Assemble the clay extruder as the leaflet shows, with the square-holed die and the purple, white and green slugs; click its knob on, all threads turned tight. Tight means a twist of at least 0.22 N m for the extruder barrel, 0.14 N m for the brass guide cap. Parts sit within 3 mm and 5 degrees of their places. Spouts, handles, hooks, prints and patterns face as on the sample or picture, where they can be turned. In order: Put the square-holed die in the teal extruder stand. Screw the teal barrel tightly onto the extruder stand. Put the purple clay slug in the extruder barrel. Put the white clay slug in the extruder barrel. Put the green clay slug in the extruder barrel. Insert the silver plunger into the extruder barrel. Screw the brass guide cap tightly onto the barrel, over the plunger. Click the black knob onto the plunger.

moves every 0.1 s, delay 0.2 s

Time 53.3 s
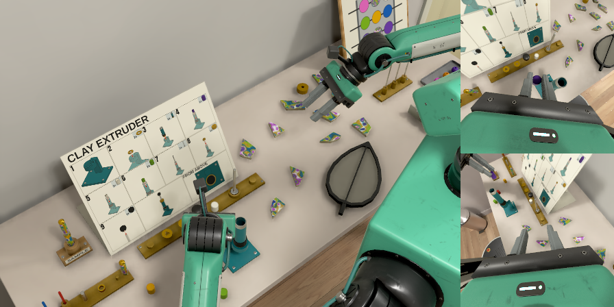C551 R549751489433571477467500595041e677698515 L490766424501573568600501497019e486764301

L501497499
hold
hold
hold
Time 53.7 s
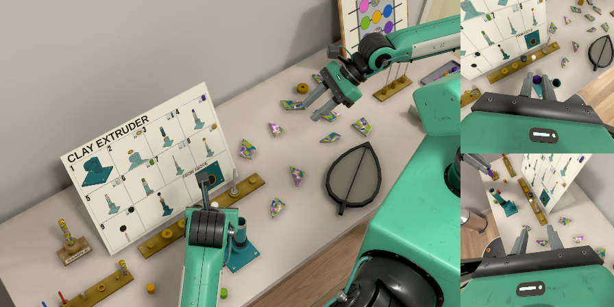C551 R549751489433571477467500595041e677698515 L491763424503573568600500496019e484763303

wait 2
L507500500
L516500501
L526501502
L532503502500501501500
L528506502
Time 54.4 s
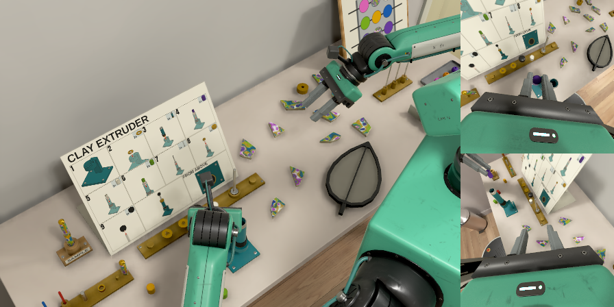C551 R549751489433571477467500595041e677698515 L494764424503573568600500496019e485765304

L519511501
L510513500
L503513498
L500512498
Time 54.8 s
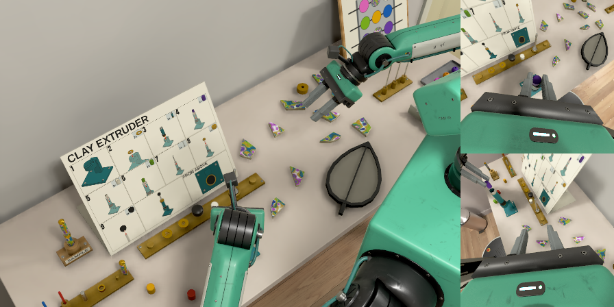C551 R550751489433571477467500595041e677698515 L506767426503573568600501495019e488769307

L500510499
L500506499
hold
hold
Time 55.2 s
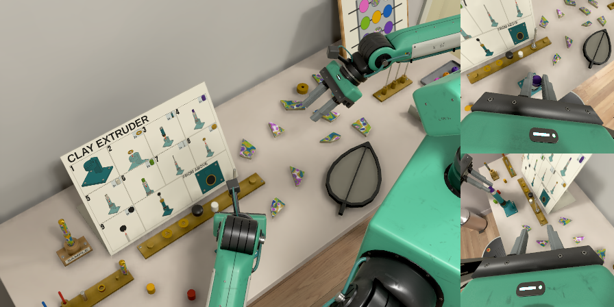C551 R549751489433571477467500595041e677698515 L506772426503573568600501495019e491771305

hold
L501499498501500500513
hold
L500499499500500500500
L500499499
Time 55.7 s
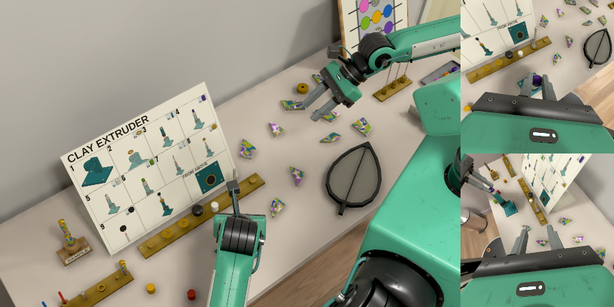C551 R549751489433571477467500595041e677698515 L506773426503573568600500495019e491771304

hold
hold
L500494499500501500500
L500488501500503500504
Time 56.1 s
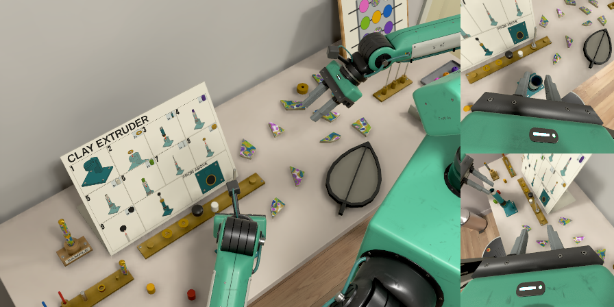C551 R549751489433571477467500595041e677698515 L506773426503573568600500495032e491771304

L496485510501507500500
L491487520501511500500
L487495529501515499500
L485504534502517499500
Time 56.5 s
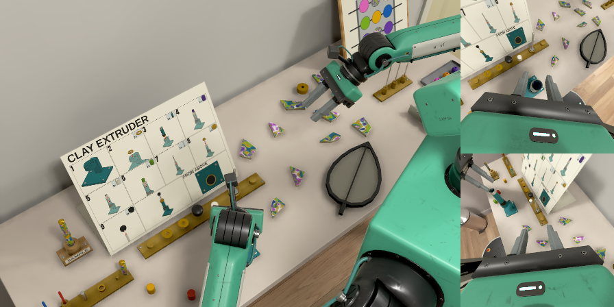C551 R550751488433571477467500595041e677698515 L505768429508573568599501488036e488769308

L485511534502518500500
L486516532502518500500
L487522529501518499500
L488528526501516499500
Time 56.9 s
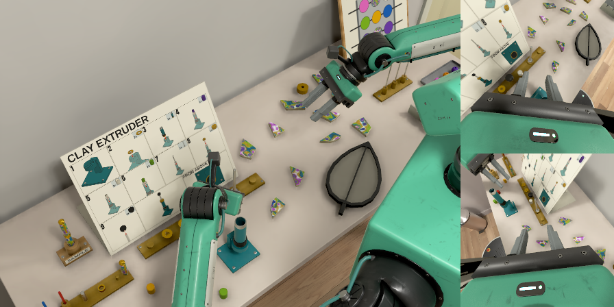C551 R549751489433571477467500595041e677698515 L498771444526572565593501463036e482765320

L489534523501511500500
L490539521501506500500
L492540516
L495538509
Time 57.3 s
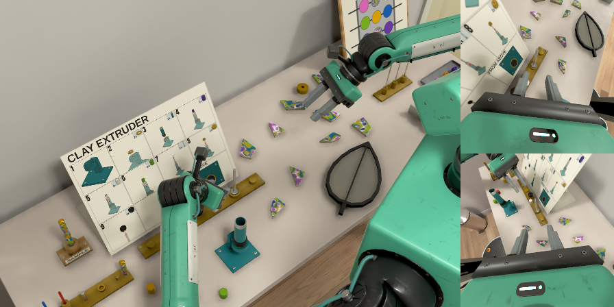C551 R549751489433571477467500595041e677698515 L494783455539571559584500445036e481765332

L497527504
L499517501
L500508499
hold
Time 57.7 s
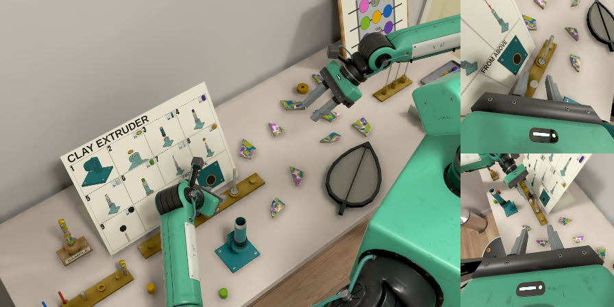C551 R549751489433571477467500595041e677698515 L491799460540571558583500444036e484768336

hold
hold
L499502499
L499507500
L500513500
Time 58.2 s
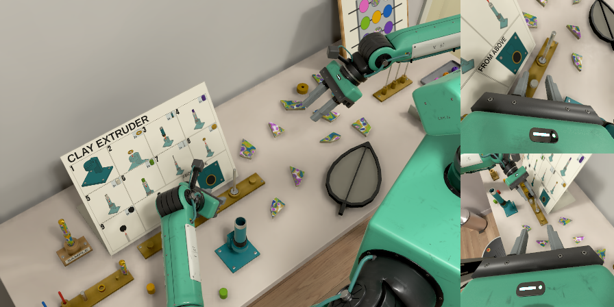C551 R549751489433571477467500595041e677698515 L490801460540571558583500444036e485769336

L500517499e507506503
L499515498e507506502
L500510498
hold
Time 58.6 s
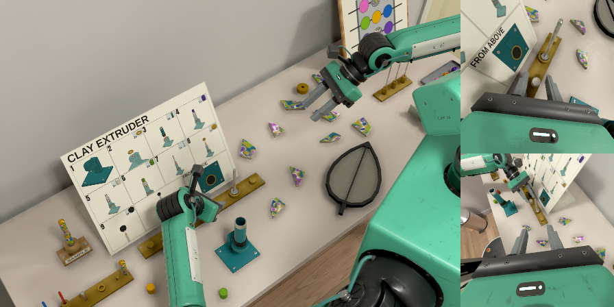C551 R549751489433571477467500595041e677698515 L490807461540571558583500444036e487770337

hold
L500499499
hold
L500499499500501501481
hold
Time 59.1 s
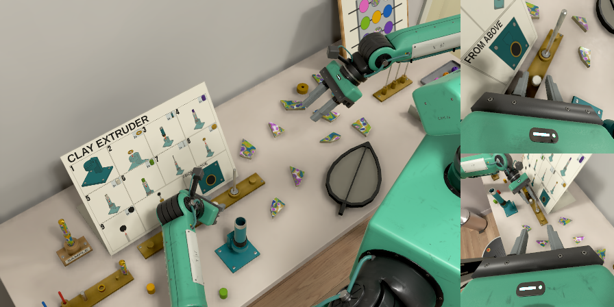C551 R549751489433571477467500595041e677698515 L490809460540571558583500444036e488771337

L501499499500500500500
hold
hold
L500499499
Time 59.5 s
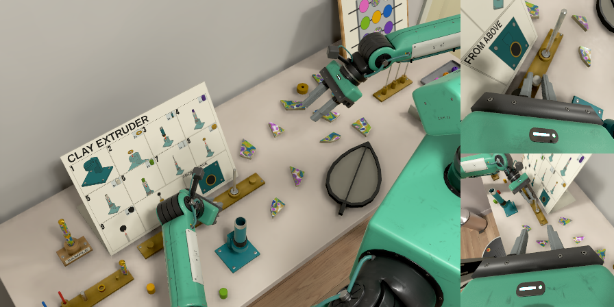C551 R549751489433571477467500595041e677698515 L490809461539571558582500443019e488771337

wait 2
L500492499
L501483498
L502470494
L504459490
L507452484500497500500
